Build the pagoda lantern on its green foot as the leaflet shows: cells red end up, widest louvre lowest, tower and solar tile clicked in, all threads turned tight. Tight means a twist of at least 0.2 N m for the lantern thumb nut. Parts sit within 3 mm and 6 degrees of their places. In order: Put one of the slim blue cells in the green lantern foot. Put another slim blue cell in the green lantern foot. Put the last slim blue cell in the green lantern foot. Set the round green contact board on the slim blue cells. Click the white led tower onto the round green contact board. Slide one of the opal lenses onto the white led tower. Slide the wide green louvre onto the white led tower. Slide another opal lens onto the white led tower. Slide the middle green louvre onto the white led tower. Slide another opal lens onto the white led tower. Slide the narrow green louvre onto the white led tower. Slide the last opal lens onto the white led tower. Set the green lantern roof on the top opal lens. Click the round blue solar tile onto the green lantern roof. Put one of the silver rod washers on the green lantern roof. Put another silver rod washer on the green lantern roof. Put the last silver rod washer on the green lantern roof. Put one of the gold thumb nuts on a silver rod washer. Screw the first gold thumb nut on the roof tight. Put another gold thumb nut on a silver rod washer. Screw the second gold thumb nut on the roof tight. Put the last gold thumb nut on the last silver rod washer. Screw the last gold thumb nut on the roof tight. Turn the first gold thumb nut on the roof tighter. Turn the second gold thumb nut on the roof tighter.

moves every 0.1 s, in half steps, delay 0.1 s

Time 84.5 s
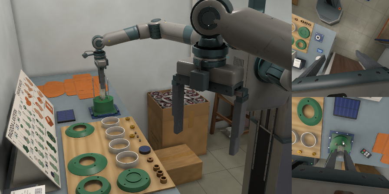C522 R433655669500600500469500595027e516573679 L528588394500600500574500433128e605552373

R504500499500500500511
hold
hold
hold
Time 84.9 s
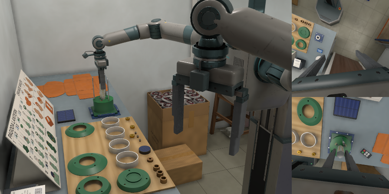C522 R433656669500600500469500595038e516573679 L528588394500600500574500433128e605552373

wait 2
R502482500
R502462500
R502426500
R502398498
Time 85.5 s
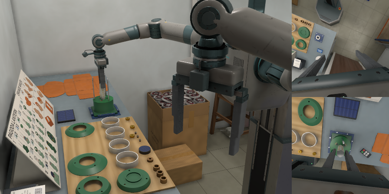C522 R433651669500600500469500595038e517572679 L528588394500600500574500433128e605552373

R505382491
R509386480
R518414450500500500500e504468499
R528446421e502480500
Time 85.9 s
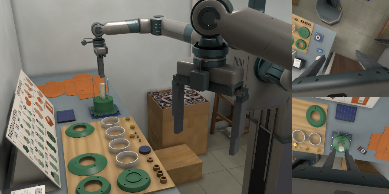C522 R434634666500600500469500595038e518567680 L528588394500600500574500433128e605552373

R537476393e500486498
R541494378
R544512371
R542530374
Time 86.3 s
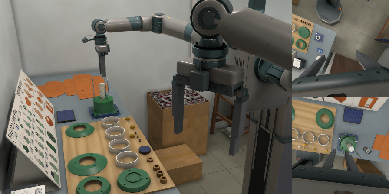C522 R438631650500600501469499595038e519565680 L528588394500600500574500433128e605552373

R538558388
R533586407498500498540
R527610427498500498540
R521622442498500500540e475528482
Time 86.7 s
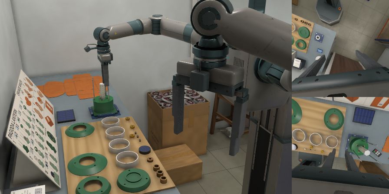C522 R444643631500600501469499595070e515568678 L528588394500600500574500433128e605552373

R518628450498500500540e472532480
R517630455e472532476
R519630456e467536471
R518624459
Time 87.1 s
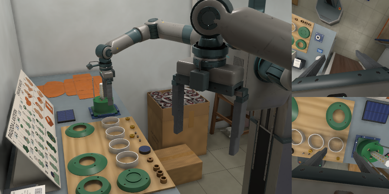C522 R446664624500600500469500595110e511573674 L528588394500600500574500433128e605552373

R515600465
R510574476
R506542487
hold
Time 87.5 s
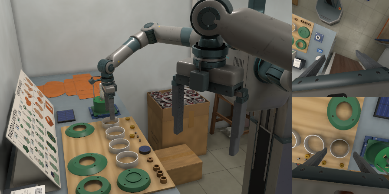C522 R448678619500600500469500595110e507578671 L528588394500600500574500433128e605552373

hold
R502500500
hold
hold
R502498500
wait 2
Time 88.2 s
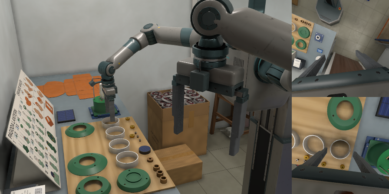C522 R448679619500600500469500595110e507578671 L528588394500600500574500433128e605552373

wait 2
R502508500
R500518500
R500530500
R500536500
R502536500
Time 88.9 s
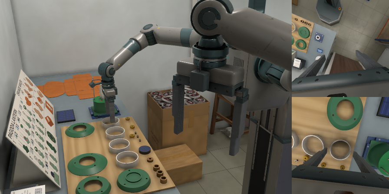C522 R448682619500600500469500595110e506580670 L528588394500600500574500433128e605552373

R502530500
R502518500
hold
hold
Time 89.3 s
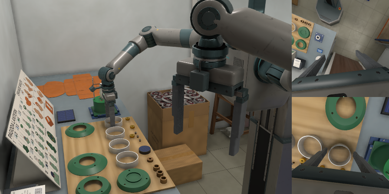C522 R448687618500600500469500595110e505582669 L528588394500600500574500433128e605552373

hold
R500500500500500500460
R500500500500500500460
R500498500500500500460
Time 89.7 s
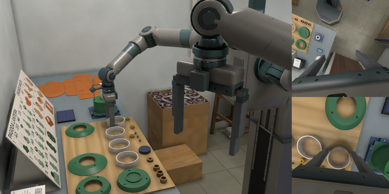C522 R448687618500600500469500595084e505582669 L528588394500600500574500433128e605552373

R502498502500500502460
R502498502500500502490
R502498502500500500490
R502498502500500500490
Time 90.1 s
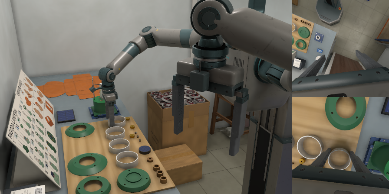C522 R448687618500600500469500595083e505582669 L528588394500600500574500433128e605552373

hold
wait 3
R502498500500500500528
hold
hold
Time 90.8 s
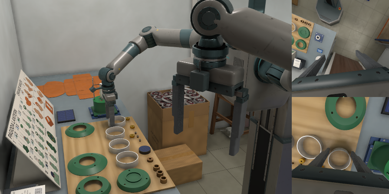C522 R448687618500600500469500595111e505582669 L528588394500600500574500433128e605552373

hold
R507498503
R515498506
R526500510
R536500512
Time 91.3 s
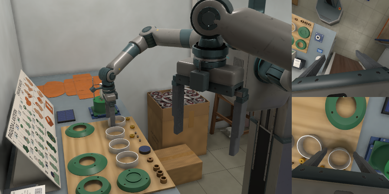C522 R448687619500600500469500595110e506582670 L528588394500600500574500433128e605552373

R538500512
R538498512
R530498509
hold
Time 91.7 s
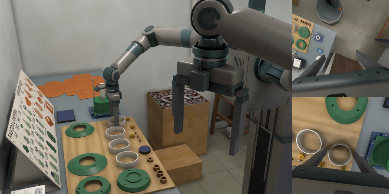C522 R454687620500600500469500595110e509582673 L528588394500600500574500433128e605552373

hold
hold
R502498502500500500460
R502498502500500500460
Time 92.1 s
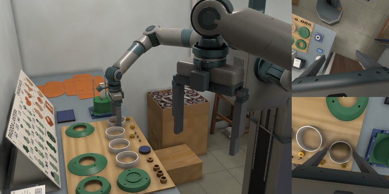C522 R456688621500600500469500595110e511582674 L528588394500600500574500433128e605552373

R502498502500500500460
R502498500500500500490
R502498500500500500490
R502498500500500500490
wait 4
R500482500
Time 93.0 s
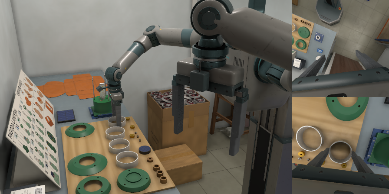C522 R456688621500600500469500595094e511582674 L528588394500600500574500433128e605552373

R500464502
R499436504e510472511
R498414511
R491392522
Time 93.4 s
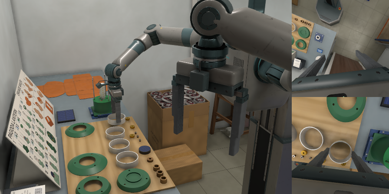C522 R456680622500600500469500595094e513578676 L528588394500600500574500433128e605552373

R485378535
R481370544
R478368550
R478366550
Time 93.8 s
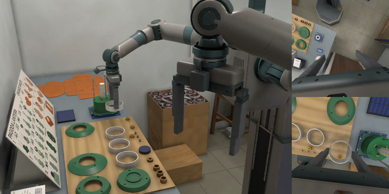C522 R453663627500600500469500595094e517574679 L528588394500600500574500433128e605552373

R478366550e516464510
R478368550
R478374550
R479392548
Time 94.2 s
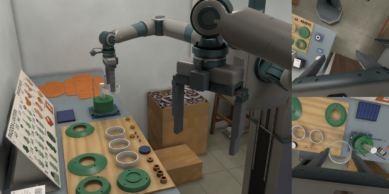C522 R449639636500600500469500595094e521568682 L528588394500600500574500433128e605552373

R478416550
R469446568
R456468590
R445484610
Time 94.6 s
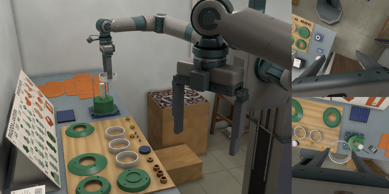C522 R445629644500600499469501595094e521566682 L528588394500600500574500433128e605552373

R443494621e486492488
R448498614
R455502597
R470510564
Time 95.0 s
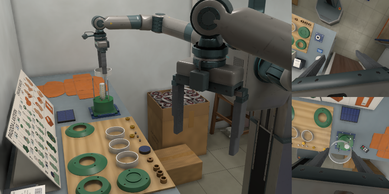C522 R435628664501600499469501595094e519565680 L528588394500600500574500433128e605552373

R484518537
hold
R499508506
hold
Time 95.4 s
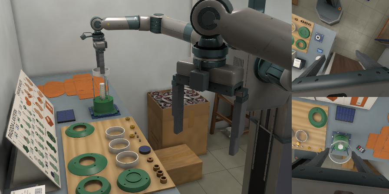C522 R433630668500600500469500595094e517565679 L528588394500600500574500433128e605552373

hold
hold
R502498500
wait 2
R502506500
R504514497
R504520497
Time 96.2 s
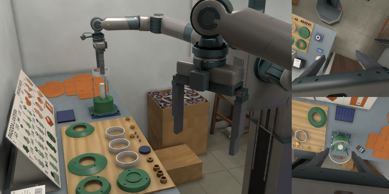C522 R433631669500600500469500595094e517566679 L528588394500600500574500433128e605552373

R502520500
R502524500
R502534500
R504554499
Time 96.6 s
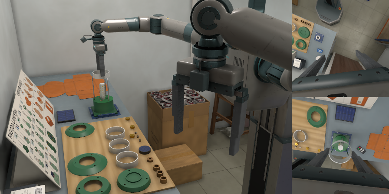C522 R433635668500600500469500595094e517567680 L528588394500600500574500433128e605552373

R502572500
R502586502
R502592500
R502594500
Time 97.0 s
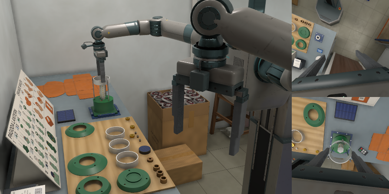C522 R433646668500600500469500595094e517571679 L528588394500600500574500433128e605552373

R502594500
R502588500
R502580500e484520488
R504562499
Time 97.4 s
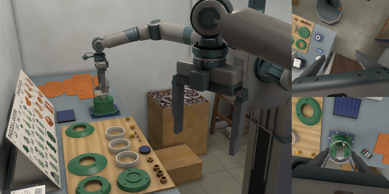C522 R433662668500600500469500595094e515576678 L528588394500600500574500433128e605552373

R504542499
R504522499
hold
hold
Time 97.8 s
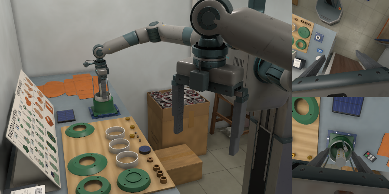C522 R433669668500600500469500595094e514577677 L528588394500600500574500433128e605552373

hold
hold
R502500500500500500510
hold
hold
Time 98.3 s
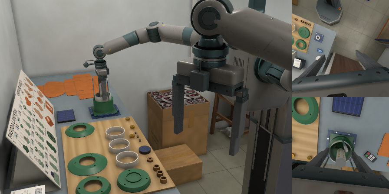C522 R433669668500600500469500595105e514577677 L528588394500600500574500433128e605552373

hold
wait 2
R502478500
R502456500
R502418500
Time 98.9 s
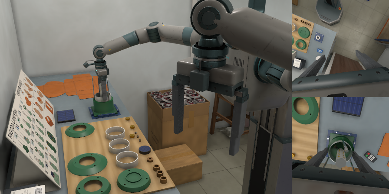C522 R433669668500600500469500595104e514577677 L528588394500600500574500433128e605552373

R502386500
R502360500
R502352498
R502360489
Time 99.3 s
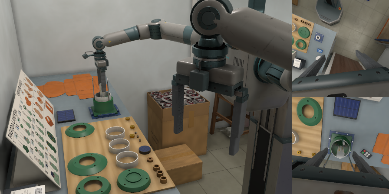C522 R433650668500600500469500595104e517571680 L528588394500600500574500433128e605552373

R504378473500496500500e493458493
R502416439500490500500
R502452402500482500500
R503482372500478498500
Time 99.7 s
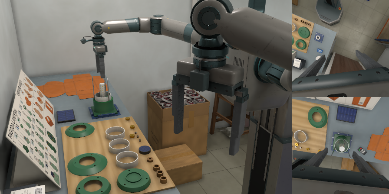C522 R433633663499600500467500594104e517566679 L528588394500600500574500433128e605552373

R503498356500476498500
R504512351500474498500
R504524351500474500500
R504538353500472500500e447498450
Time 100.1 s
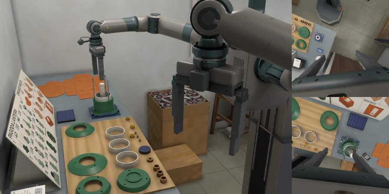C522 R432632641500600500454500589104e510565673 L528588394500600500574500433128e605552373

R503548358498472500460
R503554358498474500460
R503558360498474500460
R504562362498474500466
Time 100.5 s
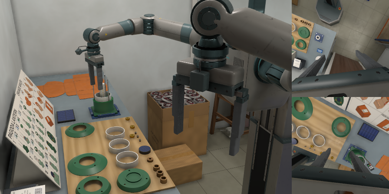C522 R432640618500600501441499581064e501566665 L528588394500600500574500433128e605552373

R504562362498474500500
R502562362498474500500
R504562362498474500500e439520411
R504562362498474500500
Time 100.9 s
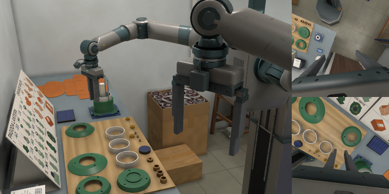C522 R432650595500600500430500572032e491569652 L528588394500600500574500433128e605552373

R504562364498474500500
R502562364500474500500
R502562364500472500500
R502562364498472502500
